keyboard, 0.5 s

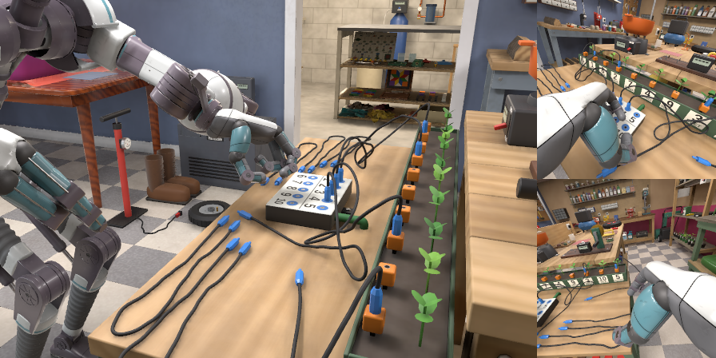R -224 215 464, 39 76 51, 81 -2 -59, 50, tips 22 10 153, 21 107 155, 9 54 92. L 9 328 820, 33 77 -54, -85 0 -52, 16, tips 24 -32 133, 26 -83 135, 9 -54 93. Base. Camera 409, 0 37 93, 100 0 0

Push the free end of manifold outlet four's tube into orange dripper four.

R> x1 L> d17 f45 s60 e10
